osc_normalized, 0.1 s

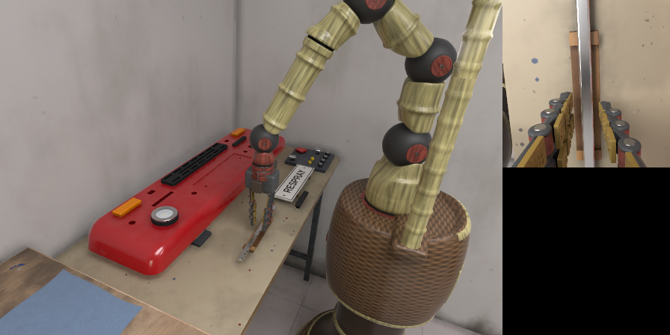R 390 181 852, 0 0 -100, 100 5 0, 29. Base. Camera 69 958 1471, 37 -81 -46, -90 -43 3

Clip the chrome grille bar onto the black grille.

[-0.001, 0.000, -0.043, 0.000, 0.000, 0.000, 0.56, 0.000, 0.000, 0.000]
